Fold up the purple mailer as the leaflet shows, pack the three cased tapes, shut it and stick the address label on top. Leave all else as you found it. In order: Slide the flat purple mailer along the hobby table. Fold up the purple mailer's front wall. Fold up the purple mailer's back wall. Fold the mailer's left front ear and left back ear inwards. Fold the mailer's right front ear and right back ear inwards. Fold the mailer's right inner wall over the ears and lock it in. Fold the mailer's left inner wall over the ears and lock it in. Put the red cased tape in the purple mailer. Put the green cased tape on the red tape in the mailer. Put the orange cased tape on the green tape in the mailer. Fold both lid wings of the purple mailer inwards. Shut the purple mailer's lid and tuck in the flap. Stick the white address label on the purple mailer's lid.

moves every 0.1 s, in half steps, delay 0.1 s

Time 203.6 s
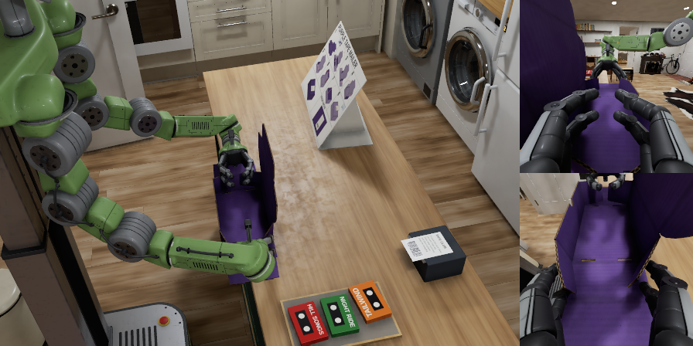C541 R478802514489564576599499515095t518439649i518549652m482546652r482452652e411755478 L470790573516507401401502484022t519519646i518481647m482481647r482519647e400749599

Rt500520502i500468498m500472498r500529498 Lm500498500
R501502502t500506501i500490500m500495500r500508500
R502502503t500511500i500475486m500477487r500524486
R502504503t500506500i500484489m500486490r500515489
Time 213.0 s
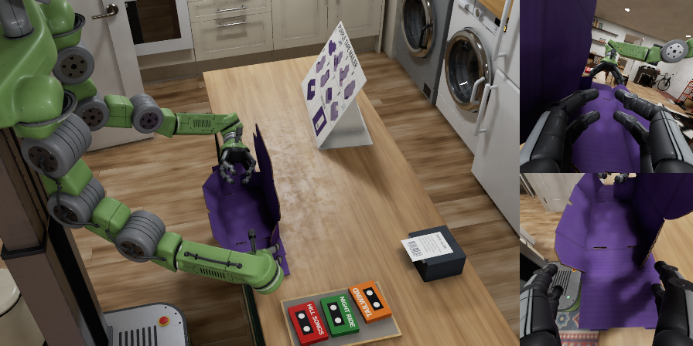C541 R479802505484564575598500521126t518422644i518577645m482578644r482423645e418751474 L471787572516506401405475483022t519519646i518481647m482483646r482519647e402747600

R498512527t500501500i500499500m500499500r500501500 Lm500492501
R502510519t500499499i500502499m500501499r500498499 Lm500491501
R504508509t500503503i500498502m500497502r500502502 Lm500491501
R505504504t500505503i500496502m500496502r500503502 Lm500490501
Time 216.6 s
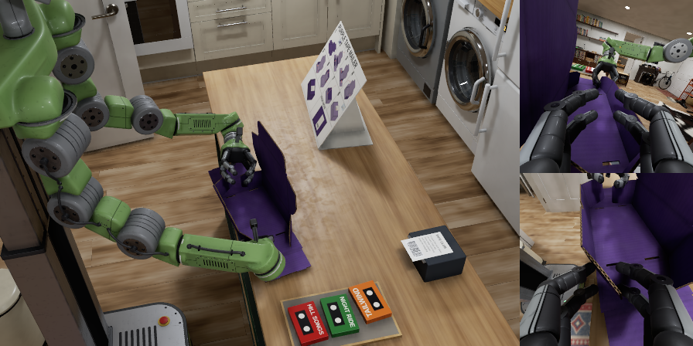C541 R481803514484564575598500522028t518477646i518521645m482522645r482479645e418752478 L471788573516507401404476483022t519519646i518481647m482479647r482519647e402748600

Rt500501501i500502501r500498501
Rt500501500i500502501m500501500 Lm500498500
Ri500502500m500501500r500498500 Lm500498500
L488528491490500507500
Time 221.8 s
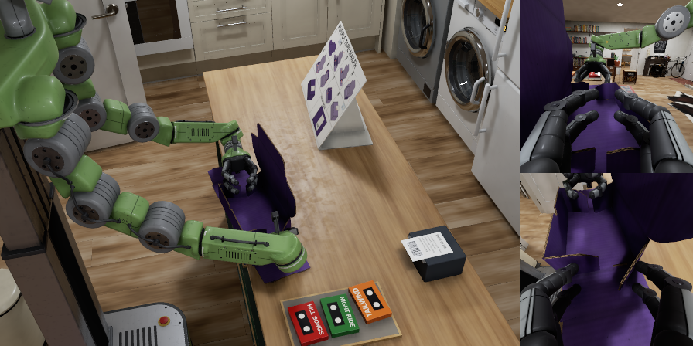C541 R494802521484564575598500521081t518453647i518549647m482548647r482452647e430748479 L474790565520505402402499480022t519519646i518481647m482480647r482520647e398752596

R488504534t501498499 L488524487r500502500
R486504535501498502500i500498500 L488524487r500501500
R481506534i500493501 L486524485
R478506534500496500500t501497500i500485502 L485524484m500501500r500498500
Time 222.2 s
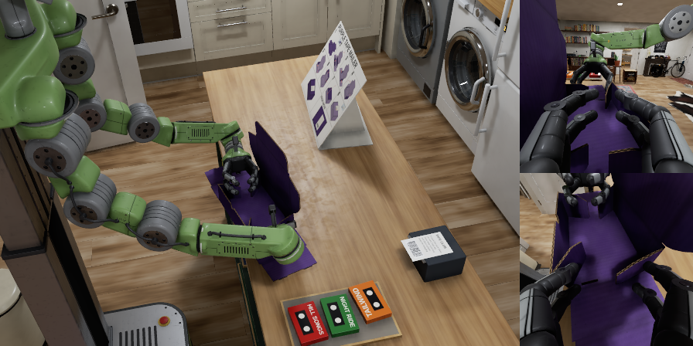C541 R493802526484564575598500521090t518453646i518560645m482548647r482452647e428749481 L474790565520506402402499480022t519519646i518481647m482479647r482523647e398752595

R478506534i500486502 Lr500497500
R480504527i500492501 Lm500501500r500496500
R480504520t500497500i500496500 Lm500501500
R480504513i500499500 Lr500497499
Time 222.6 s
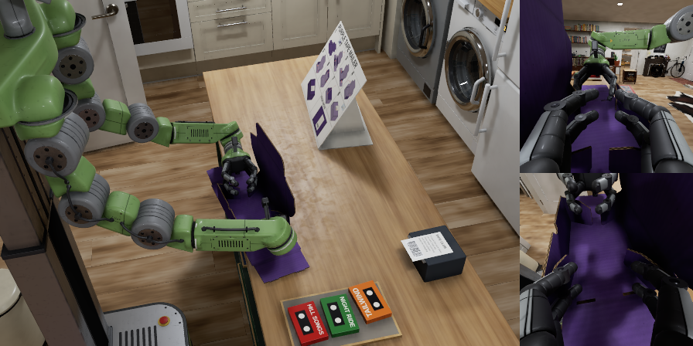C541 R487802534483565574597500523076t519450646i518542647m482548647r482454647e423751484 L473790564519506402402499480022t519519646i518481647m482481647r482521647e398752595

R480506507501504502500i500502499r500497499 L490524487r500496499
R481506502t499500501i500504500r500496500
R480504497500506500500i500505500r500496500
R479504496500506500500i500505500r500495500 Lm500497500r500497500
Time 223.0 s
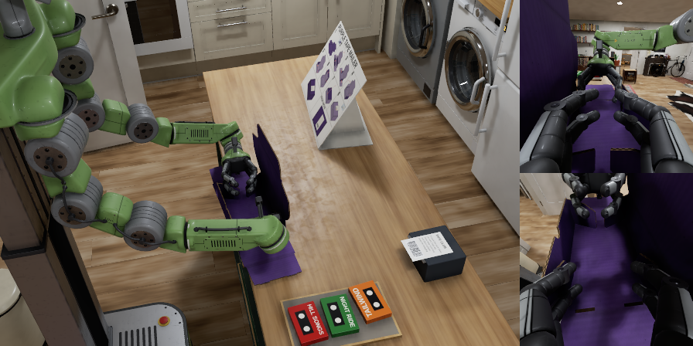C541 R483802535484564575598500521078t519449647i518543647m482548647r482454647e419752484 L473790564519506402402500480022t519519646i518481647m482483646r482519646e398752595

R481504494500506500500t500502500i500505500r500495499
R482504493501506502500i500505500 Lm500496501
R486506491501506502500i500504499 Lm500496501
R489506488 Lm500496501
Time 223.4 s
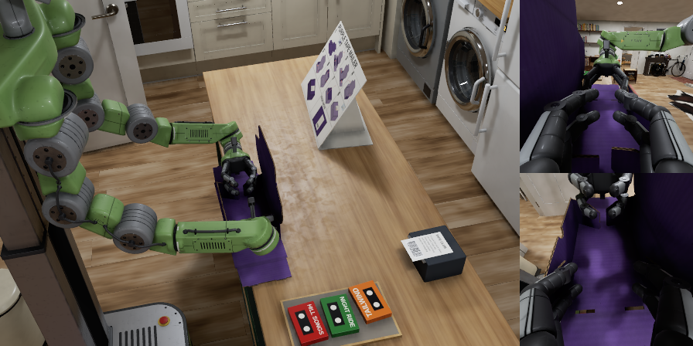C541 R479802534487564576599500517081t518451647i518548647m482548647r482454647e413754484 L473790564520506402402500480022t519519646i518481647m482482647r482518647e398752595

R493506490r500493499
Ri500503500 Lm500496500r500499500
R501506494i500502500r500492499
Rr500491498
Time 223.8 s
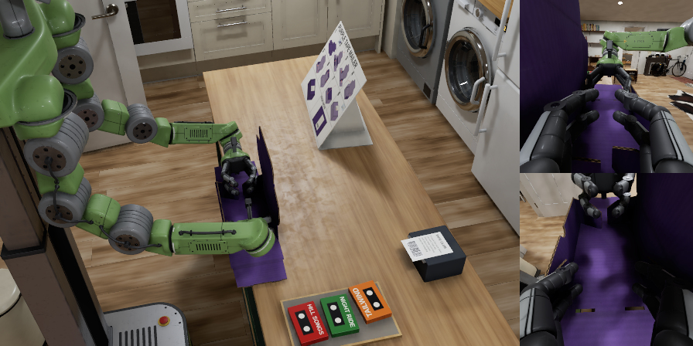C541 R478802533488564576599500516081t519452647i518549646m482548647r482454647e410755483 L473790564520506402402500480022t519519646i518481647m482481647r482518647e397752595

Rt500499499r500491498
R505506486 L492520489
R508506471498498501500r500490499 L493516488r500499500
R513506458498496501500i500501500r500491499 L494514485
R516504445500496500500t500500501i500500501 L494514482
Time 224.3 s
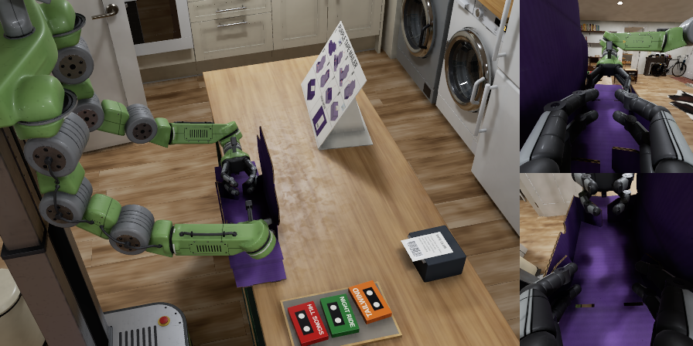C541 R479802529487564575599500517082t519451646i518550646m482548647r482450646e412754482 L473790564520506402402501480022t519519646i518481647m482480647r482518647e397753594

R516500438i500500501r500499500 L494514482r500500499
R515498434i500499500r500505501 L493514480r500501500
R515492434498498501500t500504500i500496500m500496500r500508501 L494514479m500499500
R515486434 L496514481m500501500
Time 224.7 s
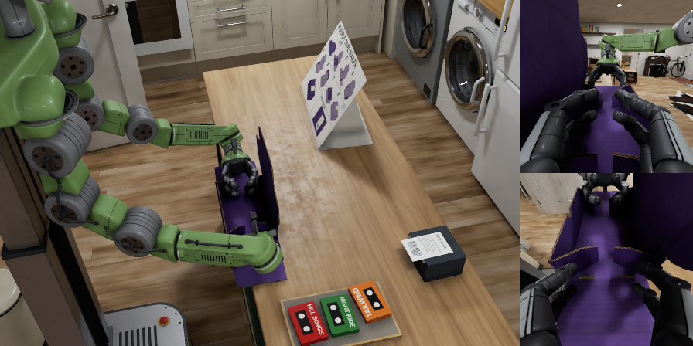C541 R482802516486564575598500518081t519451647i518549647m482548647r482447646e417751478 L473790561520505402402501480022t519519646i518481647m482478647r482518646e397753594

R513482438t500509500i500496500m500496500r500510501 L495516484
R510484447i500496500m500495500r500506501 L494518485m500503500
R508490464i500496500m500495500r500505500 L492520483m500503500
R505498484t500501500i500495500r500504500 L492522483m500503500
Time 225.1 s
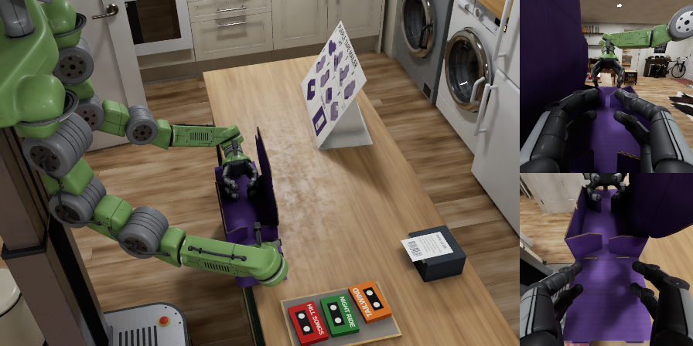C541 R484797504486564575598500519068t519460647i518544647m482542647r482457647e421747473 L474790560520505402402501480022t519519646i518481647m482478647r482520647e397753593

Rt500501500i500495500r500504500 Lm500503500
R503504498t500506499i500492499m500492499r500508499 Lm500503499
Rt500501500i500498500m500499500r500502500 Lm500503499
Rt500499500 Lr500498500
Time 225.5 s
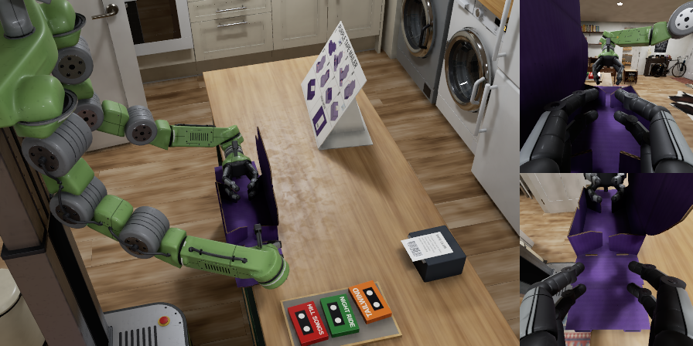C541 R484797504485565575598500519060t519462647i518539647m482539647r482461647e421747473 L474790559520505402402501480022t519519646i518481647m482480647r482520647e397753593

Ri500502500 Lm500502500
hold
hold
R503506498
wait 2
R505504496
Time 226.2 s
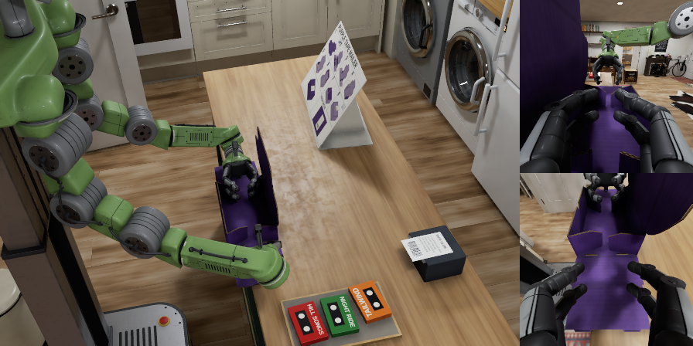C541 R484797504485565575598500519061t519461647i518539647m482539647r482462647e421747473 L474790559520506402402501480022t519519646i518481647m482481647r482519647e397753593

hold
R503504498 Lm500501500
L490516487
L489510488
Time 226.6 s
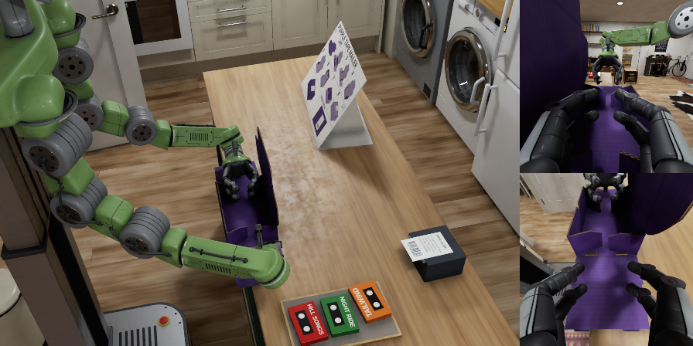C541 R484797504485565575598500519061t519461647i518539647m482539647r482462647e422747473 L474790559520506402402500480022t519519646i518481647m482481647r482519647e397753593

L490504490
L494502492
L494502492
L494502492
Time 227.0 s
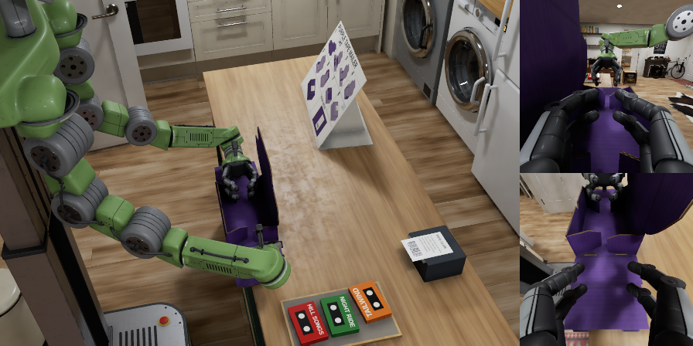C541 R485797504485565575598500519061t519461647i518539647m482539647r482462647e421747473 L474790559520504402402500480022t519519646i518481647m482482647r482518647e397753593

hold
Lm500499500
hold
hold
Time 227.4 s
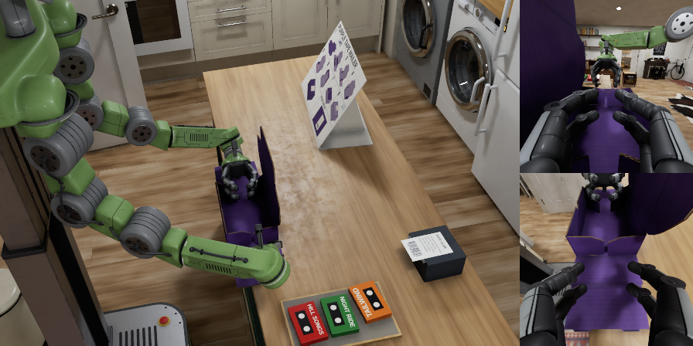C541 R484797504485565575598500519061t519461647i518539647m482539647r482462647e421747473 L474789559519503402402500481022t519519646i518481647m482481647r482518647e397753593

Lr500501500
Lm500501500
R500504497502500499500t500502500i500498500m500498500r500502500
R499502488502494493500t500505500i500495500m500495500r500505500
R495500476505488484500t500505500
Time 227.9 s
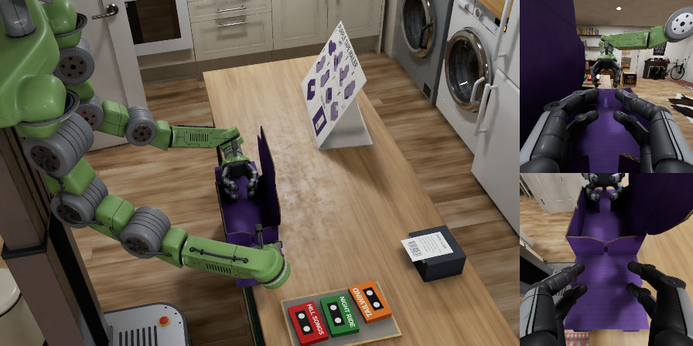C541 R485797504485564575598500519061t519462647i518539647m482539647r482462647e421747473 L474789559519503402402500481022t519519646i518481647m482481647r482519647e397753593

R492498469506480475500t500505500i500495500m500495500r500505500
R491498464507474470500t500505500i500495500m500495500r500505500
R491498464508472467500t500505500i500495500m500495500r500505500
R491498464508472467500t500506499i500492499m500491498r500509498
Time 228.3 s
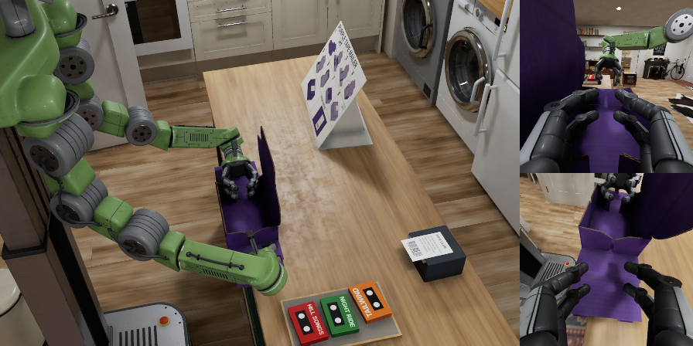C541 R483796497486563576592479534047t519469647i518532647m482532647r482468647e420748471 L474789559519503402402500481022t519519646i518481647m482481647r482519647e397753593

R491498464509472468500t500502500i500499500m500498500r500502500
R491498464509472468500t500504499i500495499m500495499r500505499
R491500464508472467500t500512497i500484496m500484496r500516496
R491500464508472467500t500503500i500497500m500497500r500503500e488490504
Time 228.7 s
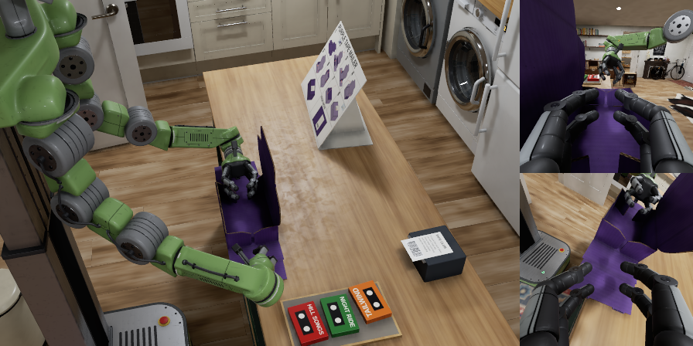C541 R480795491486562577577458548039t519473646i518528646m482527646r482473646e420747468 L474789559519503402402500481022t519519646i518481647m482481647r482519647e397753593

R491504464508474464500t500503500i500495500m500495500r500505500e485488504 Le508500514
R489512466508476464500t500498502i500503502m500504502r500496502e482494506 Lr500500499e507506512
R488522467508478464500t500501500i500498500m500498500r500502500e478504507 Le504506512
R490524467508480461500t500499501i500501501m500501501r500499501e476512508
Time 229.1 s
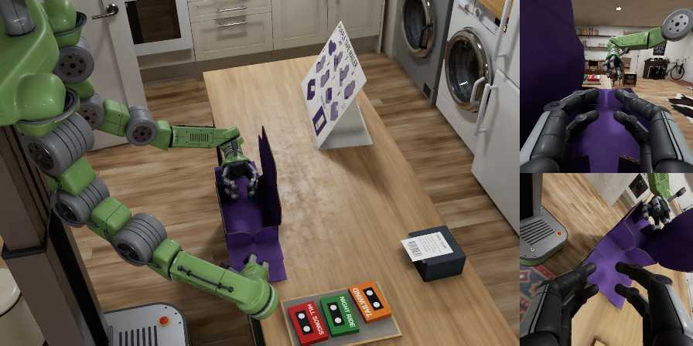C541 R478795484487561578552437558026t519479646i518521646m482520646r482480646e419745466 L474789559519503402402500481022t519519646i518481647m482481647r482519646e397753593

R489530468508482461500t500503499i500496499m500496499r500504499 Lm500499500e508498514
R489532468508482461500t500510497i500487496m500487496r500513496 Lr500501501
R490536470508482461500t500503501i500498501m500499501r500501501 L495508494
R490540473508484461500t500506499i500491498m500491498r500509498 L495512494
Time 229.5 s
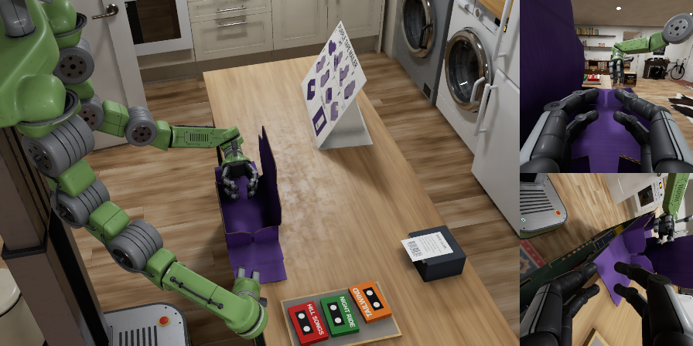C541 R475801477494558581519421558013t519484645i518514644m482513644r482487644e416750462 L474789559519503402402500481022t519519646i518481647m482480647r482519646e397753593

R491550482506488471500t500497502i500504503m500504503r500496503 L495516494
R494562495504492482500t500503499i500496499m500496499r500504499 L495518494m500501500
R499568506504498492500t500499501i500504502m500504502r500496502 L496520495
R501570512503500498500i500501501m500502501r500498501 L495522496
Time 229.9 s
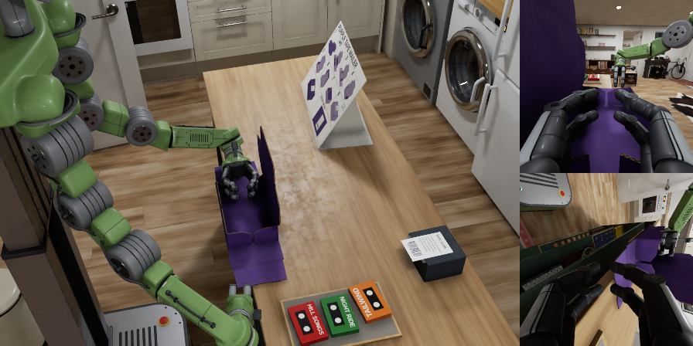C541 R473811475498554584499416554012t519485646i518513645m482513645r482487645e416756461 L474790558520504402402501480022t519519646i518481647m482482647r482519647e398753593

R502566513t500501500i500498500m500498500r500502500 L494522495m500499500
R504558512500502500500t500500501i500501500m500501500r500499500 Lm500498500
R505540506
Lm500497500
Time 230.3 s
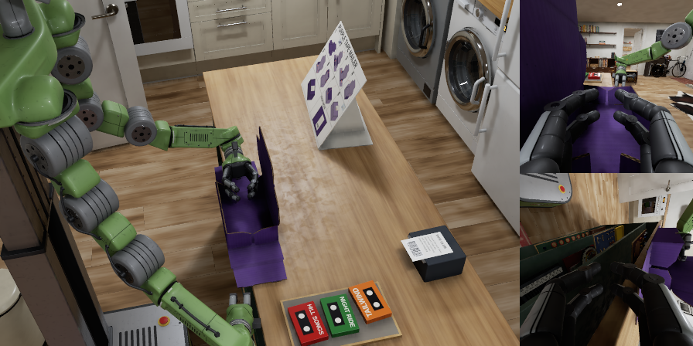C541 R472822478499553585499415553012t519485646i518513646m482513646r482487646e418757460 L474790558520505402402501480022t519519646i518481647m482483646r482519647e397753593

Lr500499500
Lm500496500
hold
R506506505
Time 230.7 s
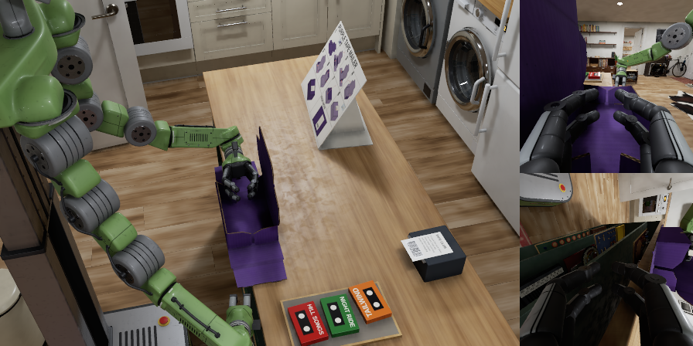C541 R472823479499553585499415553014t519485647i518515646m482515646r482485646e417758461 L474790558520506402402501480022t519519646i518481647m482482646r482519647e397753593

R502502516 Lm500496501
R501496522
R500492523t500499499i500501500m500501500r500499500
R500484517
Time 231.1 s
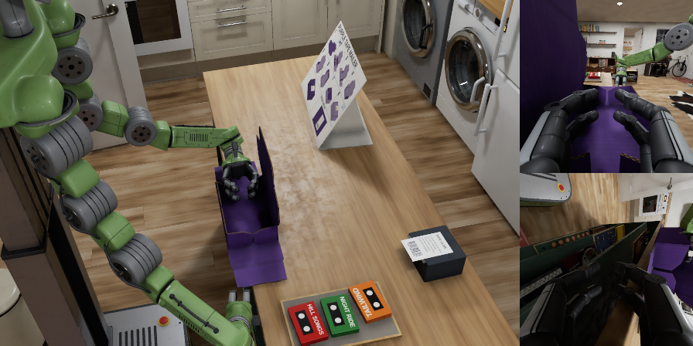C541 R472821483499553585499415553014t519485647i518515646m482515646r482485646e414759465 L474790558520506402402501480022t519519646i518481647m482481647r482519647e397753593

R501474512m500502500r500498500
R503466510t500498500i500502500m500504500r500497500
R504462509503498500500i500502500 Lr500501500
R508460511503494500500t500496500i500504500m500507501r500496500
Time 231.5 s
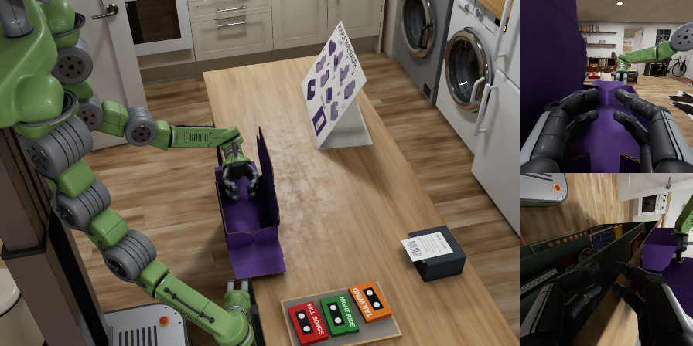C541 R471815485500554584499416554017t519483646i518516646m482516646r482483646e411759467 L474790558520506402402501480022t519519646i518481647m482480647r482519647e397753593

R515458516503492500500t500498500i500503500r500498500 Lm500498500
R519458518503492500500t500495500i500505500m500509501r500496500
R520460520504492502500t500498500i500502500r500498500
R521464522503494500500t500495500i500506500m500509500r500495500
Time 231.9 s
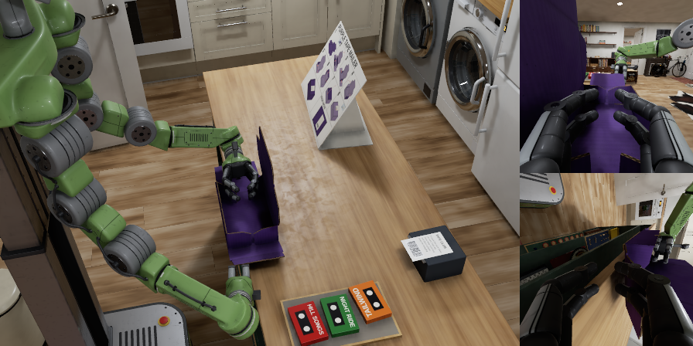C541 R473805489496552585497415552024t519480646i518520646m482522647r482480646e412756468 L474790558520505402402501480022t519519646i518481647m482480647r482519647e397753593

R520468523501496502500t500498500m500501500r500497500
R518474524501496502500t500495500i500507500m500503499r500494500
R518476524t500498500i500505501m500500499r500497500 Lm500499500
R518476524t500495500i500508501m500503500r500495500 Lr500499500
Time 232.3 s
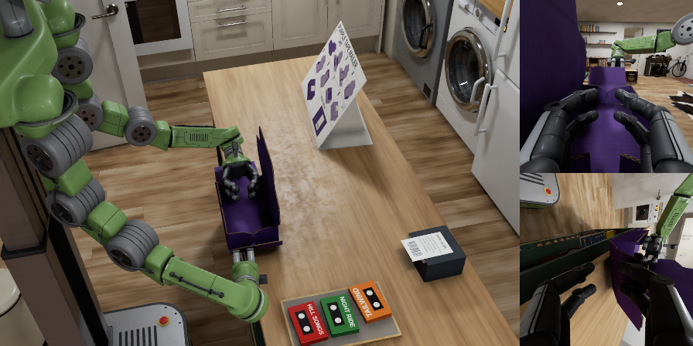C541 R477796495492552585495414551035t519474646i518525646m482527646r482474646e414753470 L474790558520505402402501480022t519519646i518481647m482480647r482520647e397753593

R518478524500498500500t500498500m500501500r500498500
R514484529500496500500t500495500i500510500m500504500r500495500
R512492536497496500500t500498500i500506500m500502500r500498500
R508498541496494501500t500495500i500509499m500505500r500495500
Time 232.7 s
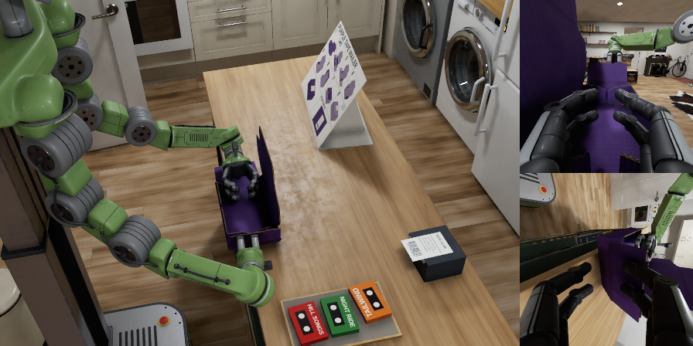C541 R479792501491552585494414551044t519471646i518531647m482529646r482471647e415752472 L474790558520505402402501480022t519519646i518481647m482481646r482519647e397753593

R507498542496494501500t500498500i500506499m500502500r500498500
R508496541497494500500t500495500i500509499m500505500r500494500 Lm500499501
R508498541497496500500t500498500i500505500m500503500r500497500
R508498541496496498500t500495500i500508500m500506500r500494500
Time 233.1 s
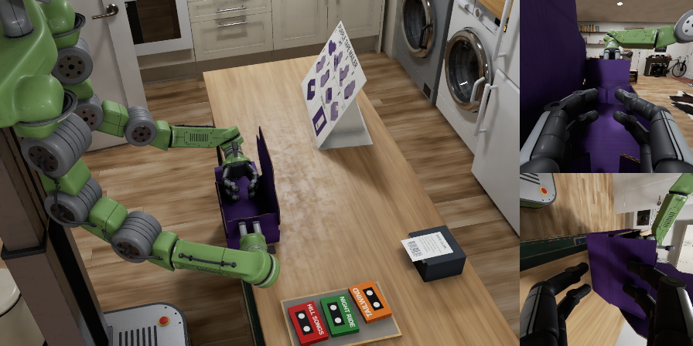C541 R480790511487555583491416554057t519466646i518539646m482534646r482466647e416752476 L474790558520505402402501480022t519519646i518481647m482481647r482519647e397753593

R506500538494496499500t500496500i500506501
R504500525 Lm500498500
Ri500503501 Lr500501500
R503504500500500500500i500502501
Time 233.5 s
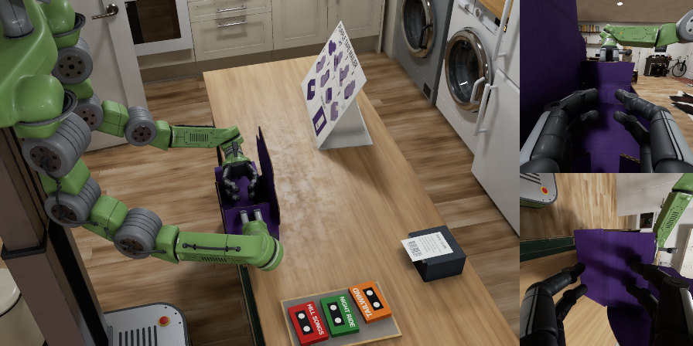C541 R481789518485557581490418556064t519462646i518542646m482538646r482462646e416752478 L474790558520505402402501480022t519519646i518481647m482481647r482519647e397753593

Ri500501501
Ri500500501 Lm500498499
R503504500t500502500m500498500r500502500
R503506510494500499500i500496500
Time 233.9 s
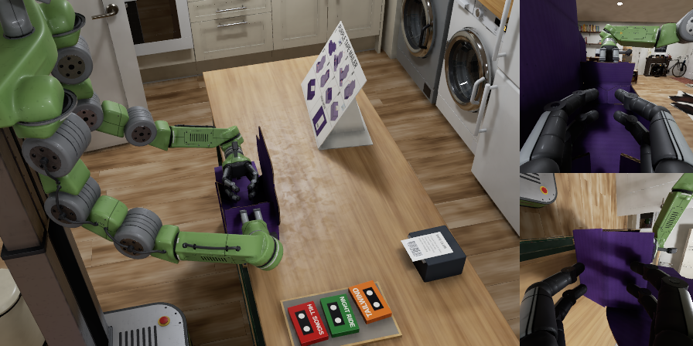C541 R481789518485557581489418556065t519461646i518542647m482539646r482461646e416752478 L474790558520505402402501480022t519519646i518481647m482481646r482520647e397753593

R502510523489498498500t500503500i500495499m500497500r500503500
R500512527480498497500t500503500m500497500r500503500 Lr500499500
R500512523476500495500t500504500i500495500m500496500r500504500 Lm500498501
R500512517474502495500i500495500r500504500
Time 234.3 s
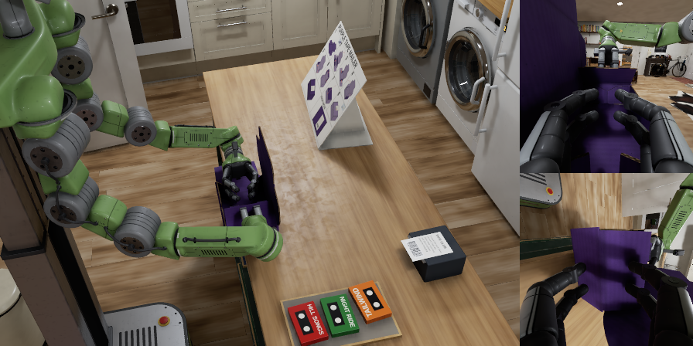C541 R481790522485563576488423562058t519464646i518539646m482536646r482464647e415753480 L474790558520505402402501480022t519519646i518481647m482481646r482519647e397753593

R500514513472502496500t500503500i500495501m500496501r500504500
R500514510475500496500i500495500
R502512506478498497500t500505499i500493499m500492499r500508499
R502512503480500497500t500514497i500480495m500480495r500520495
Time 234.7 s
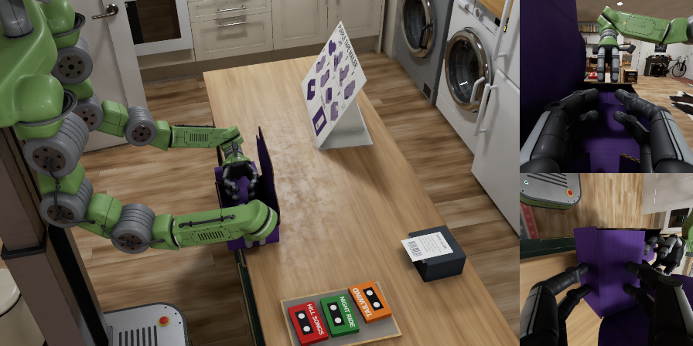C541 R480793525489578561485438577049t519468646i518533647m482533647r482468647e412753484 L474790558520505402402501480022t519519646i518481647m482481647r482519647e397753593

R501512502483500498500t500523493i500470490m500468489r500531489
R501512502483500498500t500496501i500502501m500502501r500495501 Lr500501500
R502512506482500499500t500492503i500510504m500510504
R500512507480500497500t500488503i500517505m500517505r500487503
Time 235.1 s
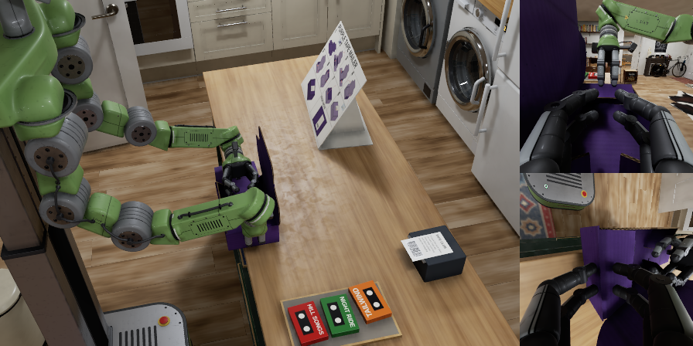C541 R480794525491586550484449584027t519477645i518520644m482519644r482478645e411753486 L474790558520506402402501480022t519519646i518481647m482481647r482519647e397753593

R502512506482500496500t500496501m500511503r500494502e496506521
R501512502483500498500t500500499i500505501m500507501r500499500e499508518 Le515500516
R502512499483500498500t500503499m500503500r500502499
R503512500485500496500t500505499i500492499m500491498r500508498
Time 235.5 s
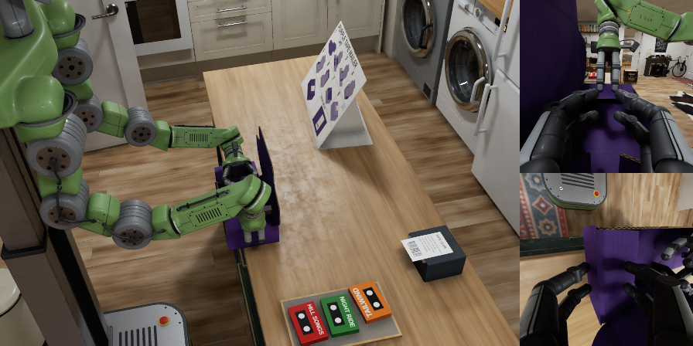C541 R480795526493591540483460590048t519470647i518533647m482534648r482469647e411754488 L474790558520505402402501480022t519519646i518481647m482481647r482519647e397753593

R501512502486500498500t500506499i500488498m500487497r500509498
R503514500484500499500
R503514498484498499500
R503514498486498498500i500495499 L494520495493502500500m500499500
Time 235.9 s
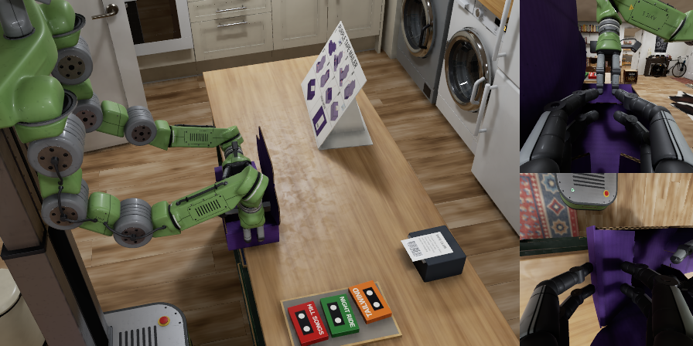C541 R480797526495595529483470594037t519475646i518528646m482528646r482476645e411754489 L474790558520505402402500480022t519519646i518481647m482481647r482519647e397753593

R502514499486500498500m500496500 Lr500499500
R500514497489500498500i500496499m500496500
R502514496492500499500
R502516496492500499500m500497499
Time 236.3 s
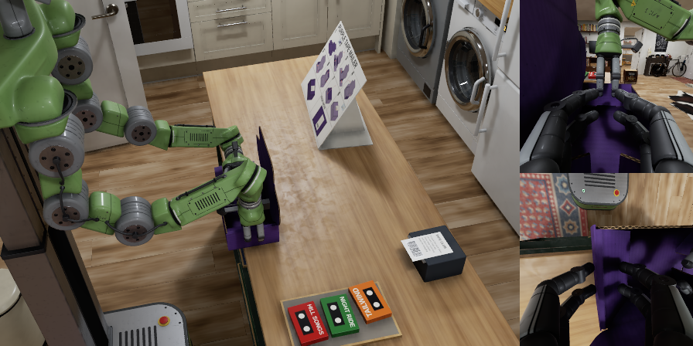C541 R480798526497598520481480596032t519476645i518525645m482524645r482477645e410755491 L474790558520506402402501480022t519519646i518481647m482481647r482519647e397753593

R502516496492500499500
Lm500498500
Rm500499500
R502508496498500501500t500503500i500495500m500495500r500504500
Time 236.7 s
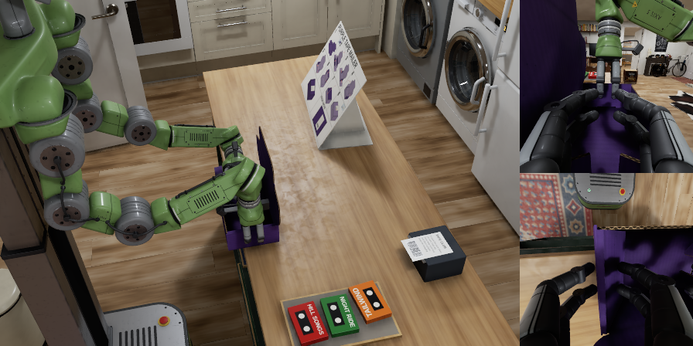C541 R480800526498599515481485597031t519476645i518524645m482523645r482478645e410755492 L474790559520506402402501480022t519519646i518481647m482481647r482519647e397753593

Rt500504500
Rr500504500
R502504499500500500500i500496499r500504499 L500502497500500500500
Rt500502499i500495498m500495499r500505499 Lr500501500
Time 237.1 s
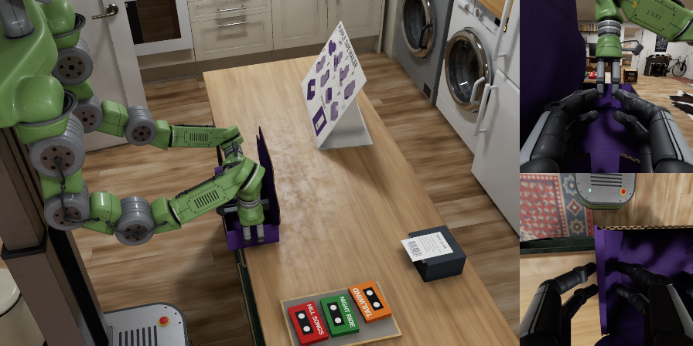C541 R480800526498599514481485597026t519479645i518521646m482521645r482480645e410755492 L474790558520506402402501480022t519519646i518481647m482481646r482519647e397753593

Rt500503499i500494498m500494498r500506498
Rt500507498i500491497m500490497r500510497
Rt500508498i500491498m500490497r500512497
R499502498t500508498i500491498m500490498r500512497
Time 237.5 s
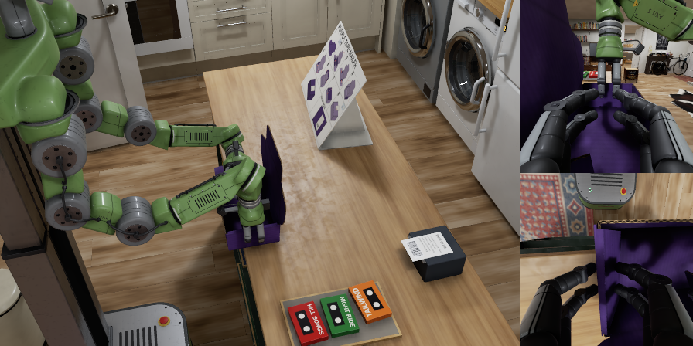C541 R480800526498599514482486597020t519481645i518517644m482517644r482481645e410755492 L475790559520507402402501480022t519519646i518481647m482479647r482520647e396753592

Rt500508497i500492498m500491497r500512496 L496508495m500501500r500499500
Ri500493498m500492497r500512496
Rt500502500i500500501m500499500r500505499 Lm500502500
R499502498503500500500t500498501i500504501m500503501r500500501 L491516494494502502500
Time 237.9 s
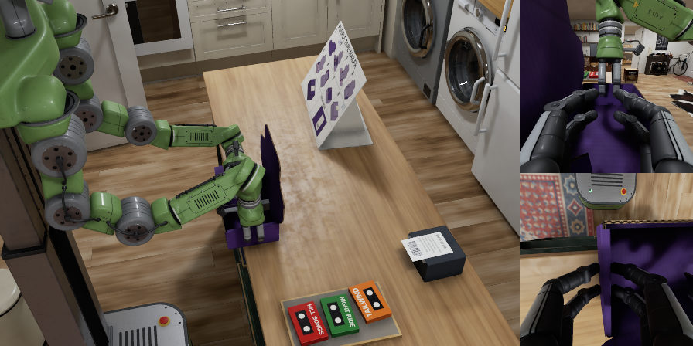C541 R480800525498599514482486597011t519485644i518512644m482512643r482486644e410755492 L475790559520507402402501480022t519519646i518481647m482479647r482519647e397753592

R498504497t500497502i500506502m500505502r500498501 L488524494490502503500
Rt500497501i500506501m500505501r500498500 L488524494490502503500m500501500
Rt500497500i500505501m500504501r500498500 L488522494
Rt500497500r500497500 Lr500501500
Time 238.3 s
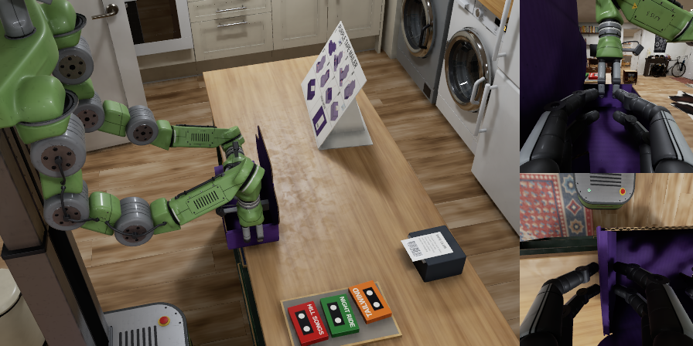C541 R480800525498599515482485597021t519482646i518519646m482519645r482483645e409755491 L475790559519505402402502481022t519519646i518481647m482482647r482518647e398753593

Rt500496501i500502501m500503501r500495501 Lm500499500
Ri500503501m500503501
Rm500503501 Lm500498500r500501500
Rm500502501
